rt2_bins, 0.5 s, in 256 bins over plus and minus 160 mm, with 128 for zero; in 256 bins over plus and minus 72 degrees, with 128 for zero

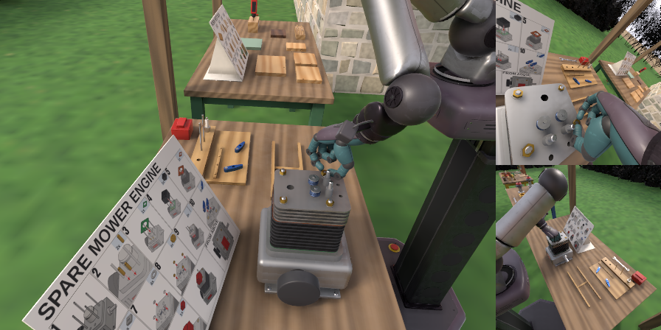R 391 240 219, 1 0 -100, 62 -78 1, 2, tips 17 34 106, 20 58 108, 7 43 68, -9 40 61, -21 40 55. Base. Camera 532 787 628, 3 -81 -59, -100 -6 3

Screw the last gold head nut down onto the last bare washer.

0 128 127 127 128 128 147 254 127 123 131 127 133 131 128 128 128 128 128 128 128 128 126 128 128 128
